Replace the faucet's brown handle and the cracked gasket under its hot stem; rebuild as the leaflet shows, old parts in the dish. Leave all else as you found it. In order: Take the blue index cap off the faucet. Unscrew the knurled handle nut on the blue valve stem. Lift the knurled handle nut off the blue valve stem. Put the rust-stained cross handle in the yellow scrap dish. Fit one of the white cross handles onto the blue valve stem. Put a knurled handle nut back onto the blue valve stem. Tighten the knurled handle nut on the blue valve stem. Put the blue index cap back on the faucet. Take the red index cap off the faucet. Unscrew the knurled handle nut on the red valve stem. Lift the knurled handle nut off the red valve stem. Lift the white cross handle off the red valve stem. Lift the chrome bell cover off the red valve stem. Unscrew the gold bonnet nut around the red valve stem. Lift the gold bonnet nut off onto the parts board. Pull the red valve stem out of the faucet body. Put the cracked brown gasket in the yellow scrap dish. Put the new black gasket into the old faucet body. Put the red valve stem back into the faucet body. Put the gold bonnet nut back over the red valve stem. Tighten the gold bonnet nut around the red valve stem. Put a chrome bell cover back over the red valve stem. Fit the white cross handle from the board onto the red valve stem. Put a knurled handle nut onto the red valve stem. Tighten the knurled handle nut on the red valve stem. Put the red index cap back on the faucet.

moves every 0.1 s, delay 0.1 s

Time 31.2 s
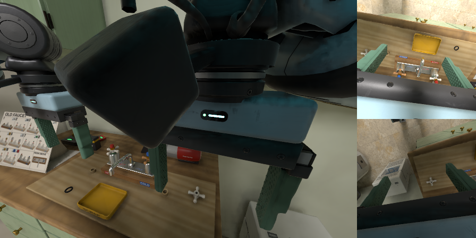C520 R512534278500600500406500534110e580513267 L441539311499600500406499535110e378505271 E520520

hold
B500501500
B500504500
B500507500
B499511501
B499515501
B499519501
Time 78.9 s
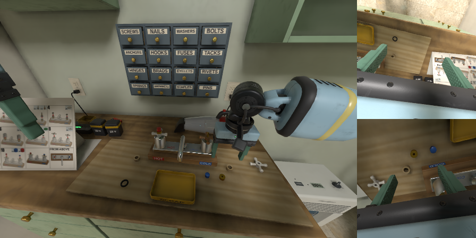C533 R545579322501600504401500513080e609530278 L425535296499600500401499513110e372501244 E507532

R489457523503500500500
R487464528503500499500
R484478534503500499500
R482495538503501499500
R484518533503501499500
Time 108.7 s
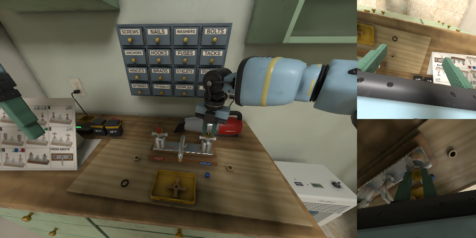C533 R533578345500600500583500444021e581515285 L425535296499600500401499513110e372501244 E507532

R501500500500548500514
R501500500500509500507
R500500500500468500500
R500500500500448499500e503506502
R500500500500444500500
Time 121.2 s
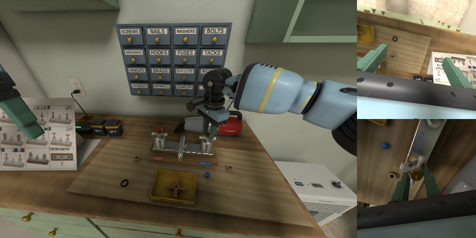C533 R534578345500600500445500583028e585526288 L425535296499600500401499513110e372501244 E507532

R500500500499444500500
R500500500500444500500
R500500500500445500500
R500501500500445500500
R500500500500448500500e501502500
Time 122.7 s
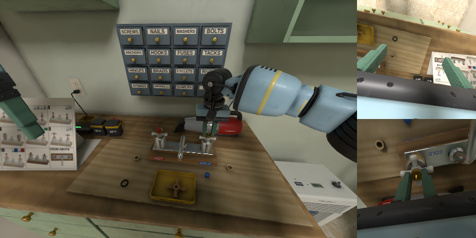C533 R534578345500600500402500520021e586529289 L425535296499600500401499513110e372501244 E507532

R500500500500555500500
R500500500500555500500
R500500500500556500500
R500500500500556500500e499492499
R500500500500555500500
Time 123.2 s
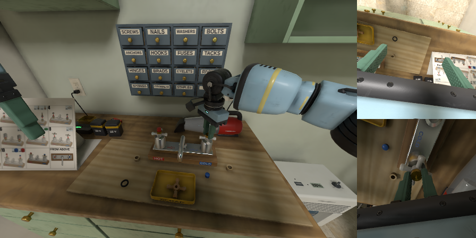C533 R534578345500600500467500594021e585527289 L425535296499600500401499513110e372501244 E507532

R500500500500555500500
R500500500501556500500
R500500500501555500500
R500500500500555500500e497490497
R500500500500555500500
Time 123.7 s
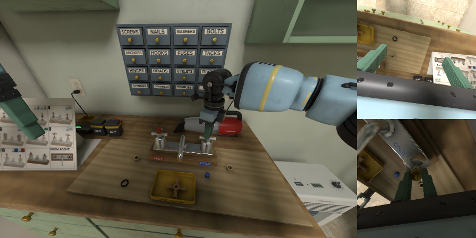C533 R534578345500600500564500576021e584523288 L425535296499600500401499513110e372501244 E507532

R500500500500555500500
R500500500500556500500
R501500500500556500500
R501500500500555500500
R501500500500555500500e494488497
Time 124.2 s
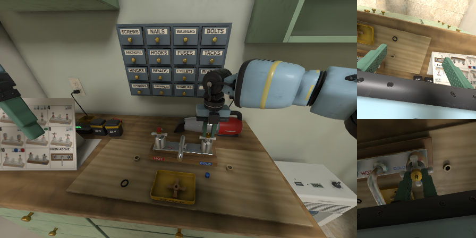C533 R533578345500600500599500483021e583519286 L425535296499600500401499513110e372501244 E507532

R501499500500556500500
R501499501500556499500
R501499501500548499515
R501499500501509500507
R500500500500468500500
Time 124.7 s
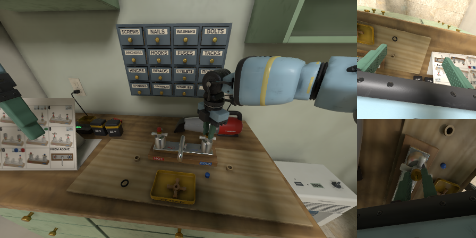C533 R533578345500600500540500408025e580514285 L425535296499600500401499513110e372501244 E507532

R500501500500448499500
R500501500500445500500
R500499500500445500500
R500500500500445500500
R500500500500444499500
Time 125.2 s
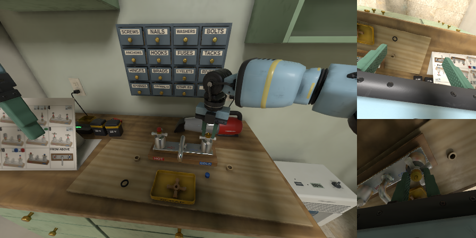C533 R534578345500600500594500467028e583518286 L425535296499600500401499513110e372501244 E507532

R500501500500445499500e501507503
R500500500499445500500
R500500500499444500500
R500500500500444500500e503506501
R500500500500445500500
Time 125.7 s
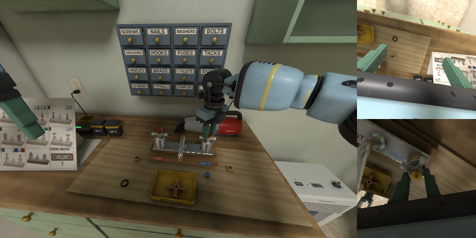C533 R534578345500600500576500565028e584523288 L425535296499600500401499513110e372501244 E507532

R499500500500445500500
R499500500500445500500
R500501500500445500500e502503501
R500501500499444500500
R500500500499444500500
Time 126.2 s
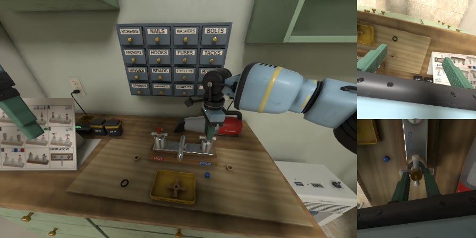C533 R533578345500600500493500600028e585525288 L425535296499600500401499513110e372501244 E507532

R500500500500445500500
R500500500500445500500
R500500499500444500500
R500500500500445500500
R500500500500445500500
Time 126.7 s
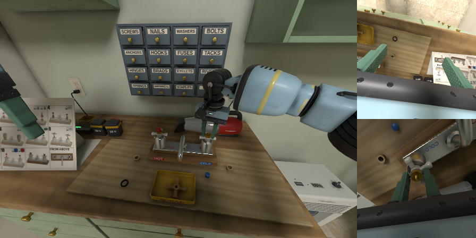C533 R534578345500600500406500535028e586529289 L425535296499600500401499513110e372501244 E507532

R500501500500444499500e499502501
R500500500500448499500
R499499500500467500500
R500500500
hold
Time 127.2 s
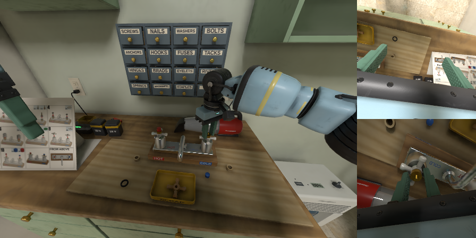C533 R533578345500600500414500448028e586531289 L425535296499600500401499513110e372501244 E507532

hold
R500500500500519500472
R500500500500539500500
R500499500500546500500
R500499500500546500500e497493500
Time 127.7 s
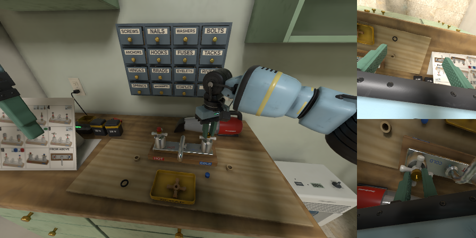C533 R534578345500600500404500473021e586530289 L425535296499600500401499513110e372501244 E507532

R500499500500547500500
R500499500500544500500
R500499500500528500500
hold
hold
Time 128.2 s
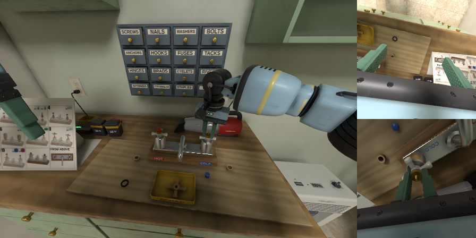C533 R534578345500600500411500547021e586529289 L425535296499600500401499513110e372501244 E507532

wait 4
R500498500
hold
hold
R500498500500512500500
R500498500500525500500
R500498500500529500500
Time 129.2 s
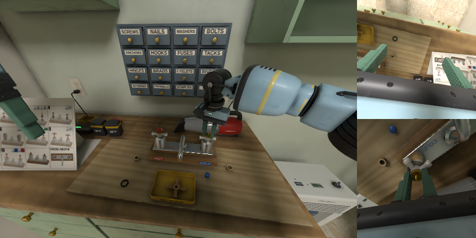C533 R534578345500600500415500553021e585528289 L425535296499600500401499513110e372501244 E507532

R500498500500529500500
R500498500500529500500
R500498500500529500500e498493499
R500498500501529500500
R500498500501530500500
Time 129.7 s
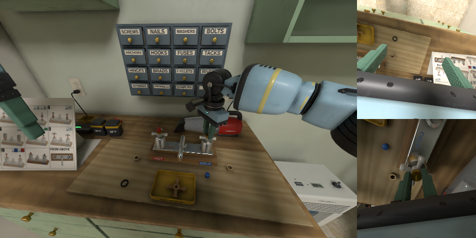C533 R533578345500600500460500592021e585527289 L425535296499600500401499513110e372501244 E507532

R501498500500530500500
R501498500500529500500
R501498500500529500500
R500500500500498500500
hold
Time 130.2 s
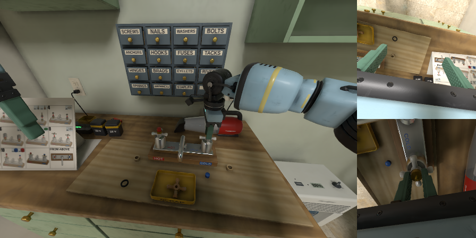C533 R534578345500600500509500600021e585525288 L425535296499600500401499513110e372501244 E507532

hold
hold
hold
R500500500500519500500
R500500500500536500500
R500500500500528500500
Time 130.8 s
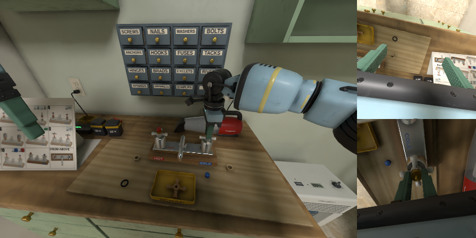C533 R534578345500600500514500599021e585526288 L425535296499600500401499513110e372501244 E507532

R500500500500511500500
hold
R500500500500501500500
hold
R500500500500501500514
R500500500500500500513
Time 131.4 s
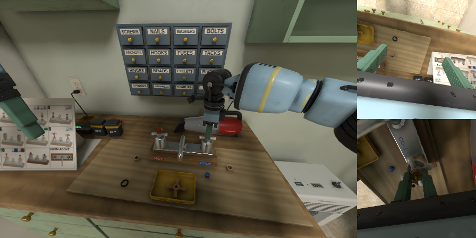C533 R534578345500600500531500595021e585525288 L425535296499600500401499513110e372501244 E507532

R500500500500500500500
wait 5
R500501500
hold
hold
hold
R500495500
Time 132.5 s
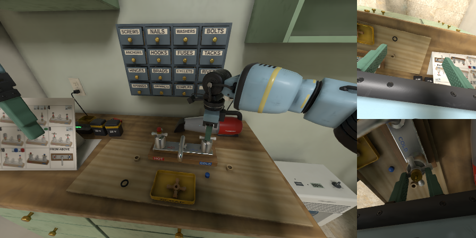C533 R534578345500600500531500595034e585525288 L425535296499600500401499513110e372501244 E507532

R500490500500499500500
R499487498500493500500
R499488496500486500500
R500490493500482500500
R500492490500482500500e507493495
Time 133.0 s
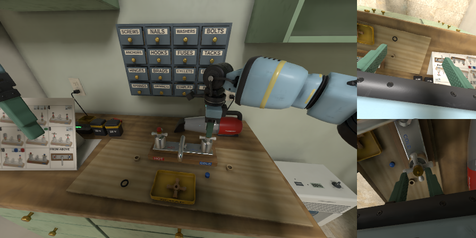C533 R533573344500600500517500598034e585523288 L425535296499600500401499513110e372501244 E507532

R499495486500482500500
R499499483500482500500
R499503482500482500500
R499507482499482500500
R499510482499483500500
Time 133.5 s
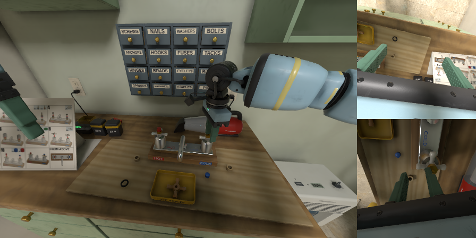C533 R533572336500600500483500599034e590521285 L425535296499600500401499513110e372501244 E507532

R499512483500483500500
R499513485500482500500
R499515487499482500500
R499516488499482500500
R499517489500482500500
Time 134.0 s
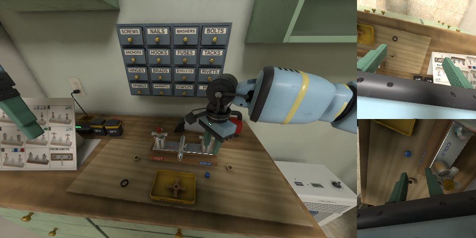C533 R532579327500600500452500588034e595525284 L425535296499600500401499513110e372501244 E507532

R500518490500482500500
R500518492500482500500
R499519493499483500500e502507501
R499519494500483500500
R500519495500482500500
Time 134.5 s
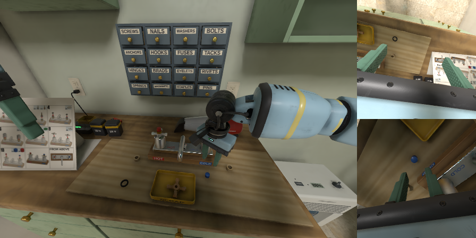C533 R532589323500600500425501567034e598530284 L425535296499600500401499513110e372501244 E507532

R500519496500482500500
R500518497500482500500
R500516498500482500500
R500514499500483500500
R500512499500483500500
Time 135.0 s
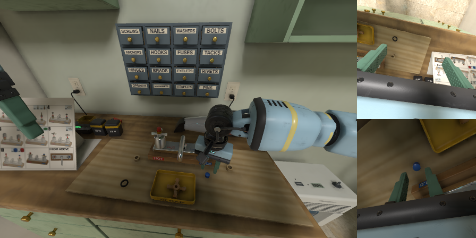C533 R532599321501600500407500538034e599535285 L425535296499600500401499513110e372501244 E507532

R500509499500482500500
R500506500500483500500
R500504500500490500500
hold
R500500500
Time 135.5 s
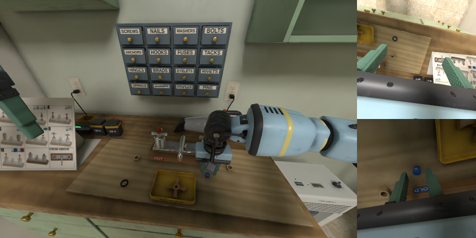C533 R532603321501600500401501513034e599539286 L425535296499600500401499513110e372501244 E507532

hold
R500500500
R500505500
R499511501
R499512501499500501500
R500510500
R501506499500500500500
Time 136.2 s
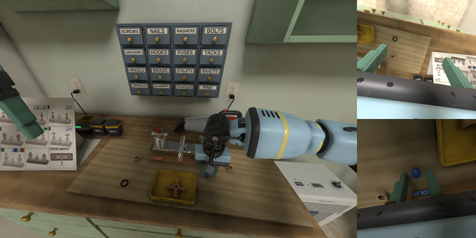C533 R532606321500600500401500513034e599541286 L425535296499600500401499513110e372501244 E507532

hold
hold
R500500500500500500466
hold
hold
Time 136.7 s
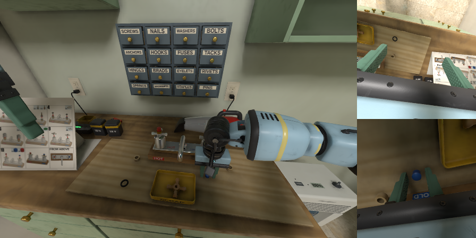C533 R532608321500600500401500513028e599541286 L425535296499600500401499513110e372501244 E507532

hold
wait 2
R500497500
R500491501
R500476502e500485498
R500461504e499477497
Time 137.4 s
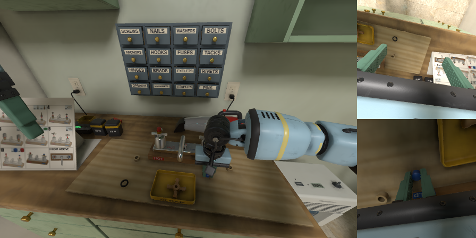C533 R532606321500600500401500513017e599541286 L425535296499600500401499513110e372501244 E507532

R500450509e496473497
R501449515
R501450523
R502454529
R502461536
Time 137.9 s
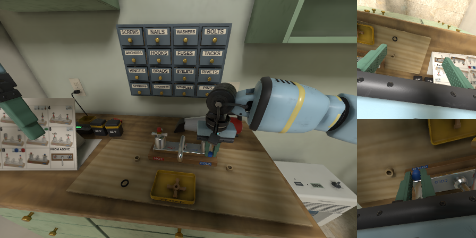C533 R532581328500600499401500513017e596529285 L425535297499600500401499513110e372501244 E507532

R502470541
R502487537501500499500
R502500528
R502505515
hold
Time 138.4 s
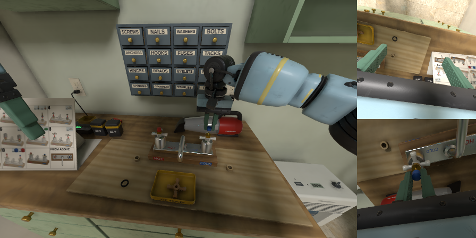C533 R533569346500600499401500513017e583526289 L425535297499600500401499513110e372501244 E507532

hold
hold
R500504496
R499507493
R500506494
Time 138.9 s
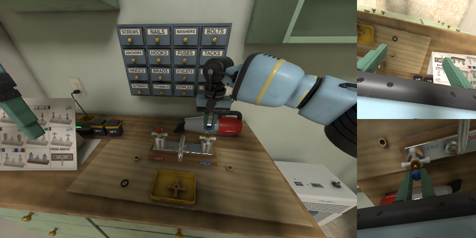C533 R534570347500600500401500513017e583526289 L425535297499600500401499513110e372501244 E507532

hold
hold
hold
R499501500
R499503500
R500505500
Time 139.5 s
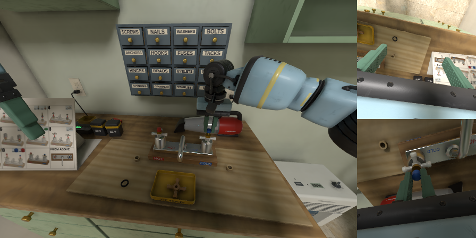C533 R534572345500600500401500513017e585527289 L425535297499600500401499513110e372501244 E507532

R500506500
R500506500
R500505500
R500505500
R500505500
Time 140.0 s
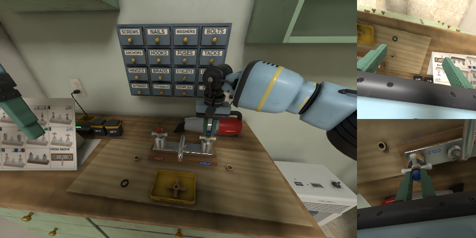C533 R533575345500600500401500513017e585528289 L425535297499600500401499513110e372501244 E507532

R500508500
R500510500
R500500501
hold
hold
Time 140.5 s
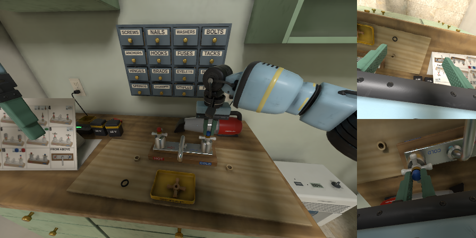C533 R534575345500600500401500513017e585529289 L425535297499600500401499513110e372501244 E507532

hold
hold
hold
R499500500500500500515
R499500500500500500514
hold
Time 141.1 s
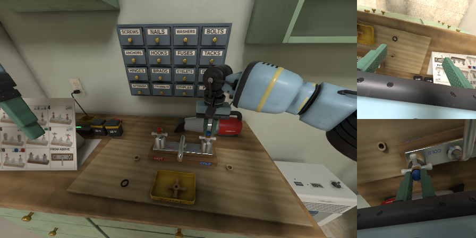C533 R534575345500600499401500513022e585529289 L425535296499600500401499513110e372501244 E507532

hold
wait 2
R500489501
R502478499
R510468492
R520465484500500500540
